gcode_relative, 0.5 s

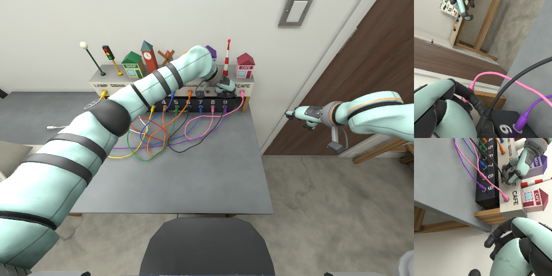R 478 -316 128, 31 -30 -90, 69 72 0, 23, tips 13 15 90, 13 64 91, 5 37 62. L 627 -75 119, 35 -1 -94, 1 100 0, 3, tips 15 -28 90, 17 -48 92, 6 -38 52. Base. Head 0 46. Camera 168 -2 502, 55 0 -83, 0 -100 0

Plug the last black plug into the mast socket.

T1 G91 G1 X0.0 Y0.0 Z0.0 A0.0 B0.0 C0.0 S22.6
T2 G91 G1 X5.1 Y1.6 Z-0.7 A0.4 B0.1 C0.2 S0.0
T2 M100 (thumb) 1.4 -6.8 -4.0
T2 M100 (index) 1.2 5.9 -4.9
